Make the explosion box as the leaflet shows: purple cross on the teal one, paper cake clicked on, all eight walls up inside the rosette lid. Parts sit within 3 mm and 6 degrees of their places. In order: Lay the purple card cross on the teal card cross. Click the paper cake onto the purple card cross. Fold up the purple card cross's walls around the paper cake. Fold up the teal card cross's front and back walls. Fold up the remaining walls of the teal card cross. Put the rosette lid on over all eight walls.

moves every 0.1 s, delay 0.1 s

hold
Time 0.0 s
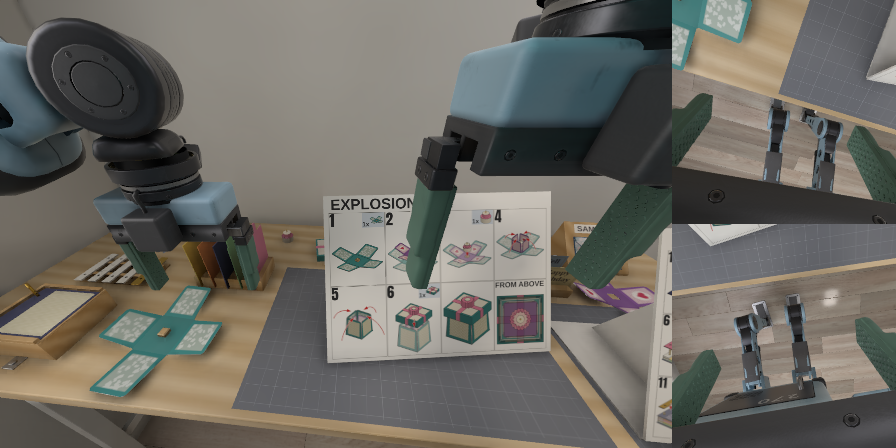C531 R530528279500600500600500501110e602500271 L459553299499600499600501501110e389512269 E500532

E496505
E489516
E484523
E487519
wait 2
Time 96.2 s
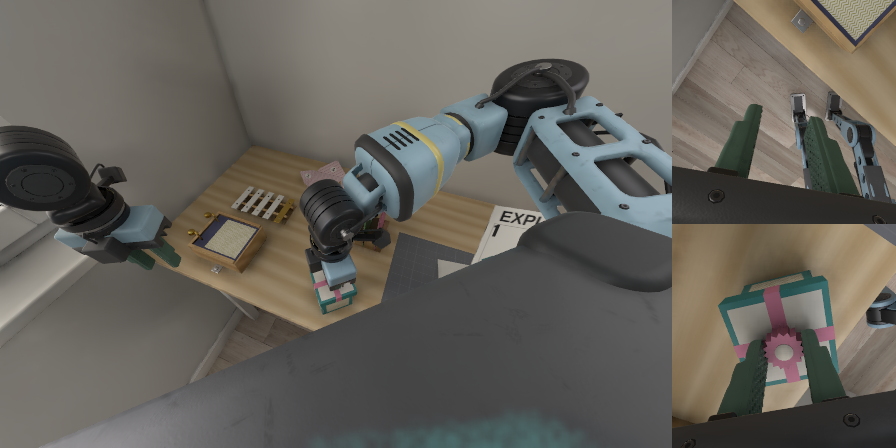C552 R498612299500600500535500406029e566536330 L422591296500600500599500513036e377514237 E478553

hold
hold
R500501500
R500502500
R499503499
R499503499
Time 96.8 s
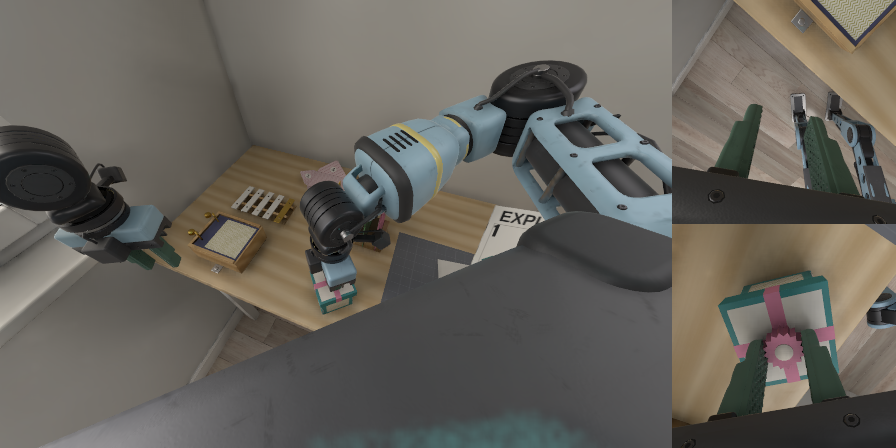C552 R498613299500600500535500406029e566537330 L422591296500600500599500512036e377514237 E478553

R500503500
R500500500
hold
hold
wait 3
R500500500500500500519
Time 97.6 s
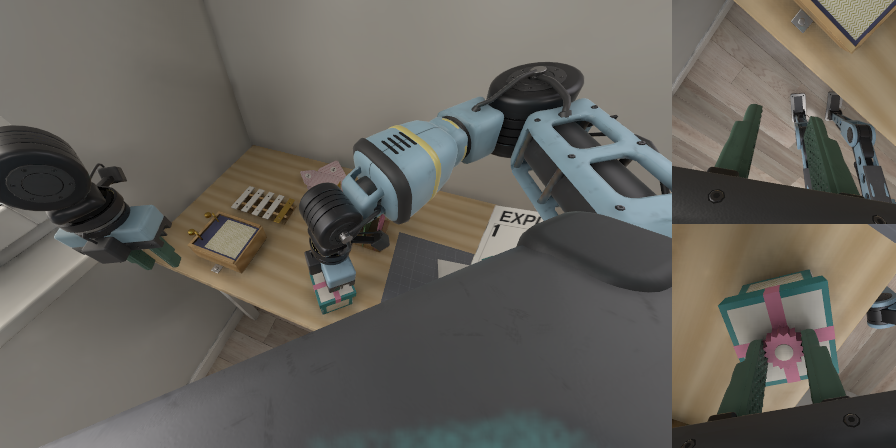C552 R498614299500600500535500406029e566537330 L422591296500600500599500512036e377514237 E478553

hold
hold
hold
hold
R501496501
R499491500
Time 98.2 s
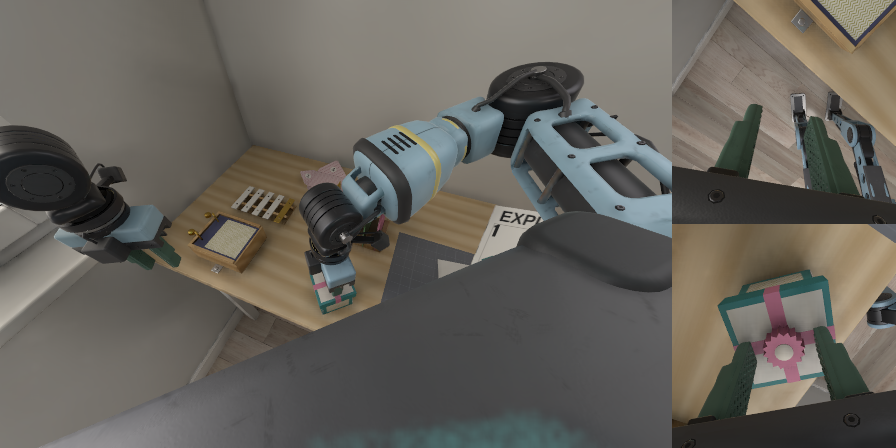C552 R498614299500600500535500406048e566537330 L422591296500600500599500512036e377514237 E478553

R493479497
R485468494
R474464491
R466465487
R465469487
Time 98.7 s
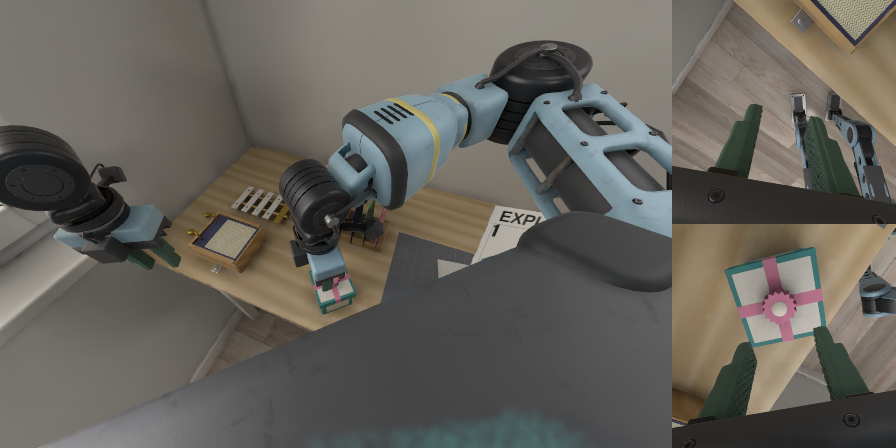C552 R492601297500600500535500406048e560530329 L422591296500600500599500512036e377514237 E478553

R470473489e469482493
R479481492
R487488495
R494495498
hold
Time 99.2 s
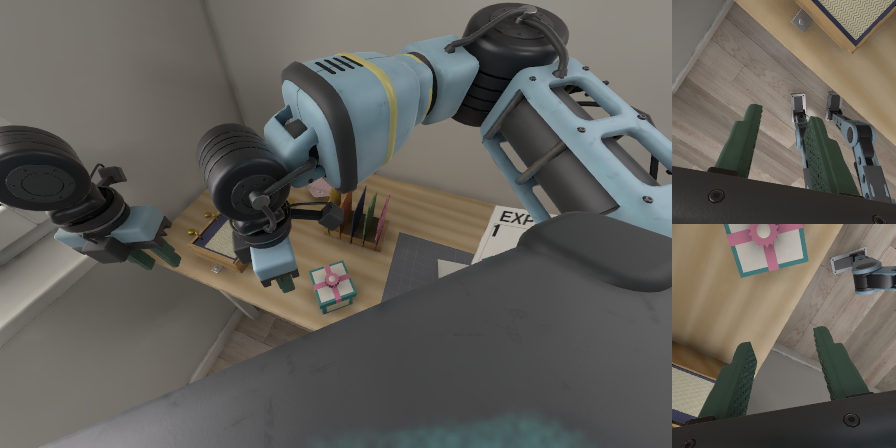C552 R478588291500600500535500406048e546523326 L422591296500600500599500512036e377514237 E478553

hold
hold
hold
hold
hold
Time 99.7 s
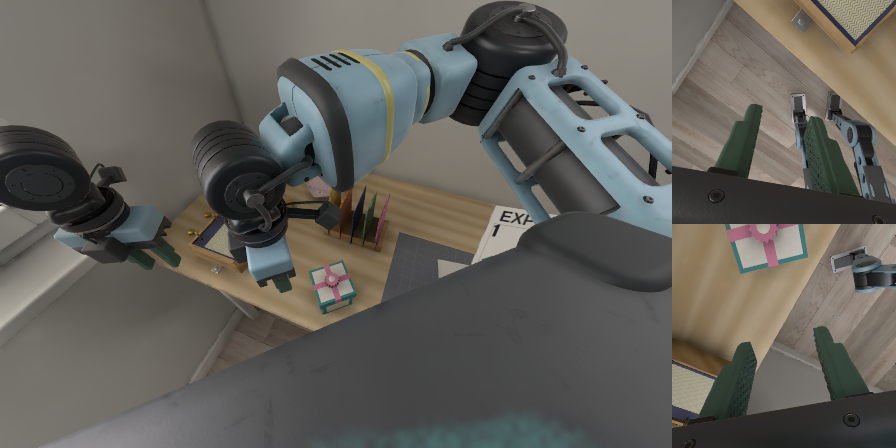C552 R477588291500600500535500406048e546523326 L422591296500600500599500512036e377514237 E478553

hold
hold
hold
hold
hold
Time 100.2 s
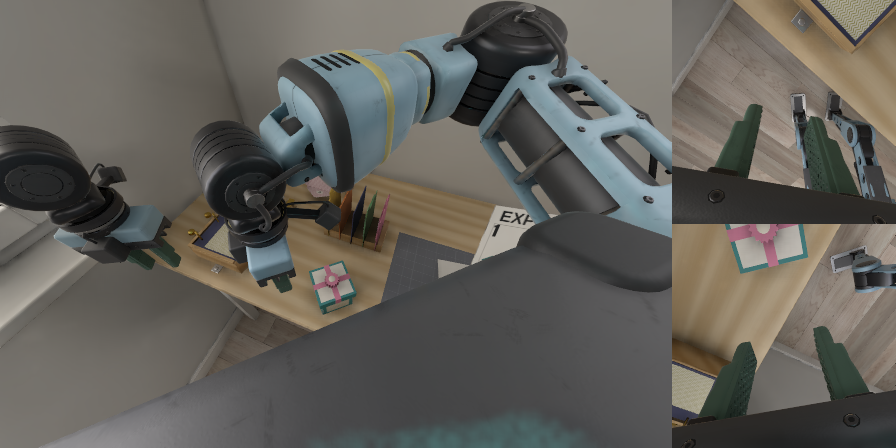C552 R477588291500600500535500406048e546523326 L422591296500600500599500512036e377514237 E478553

done
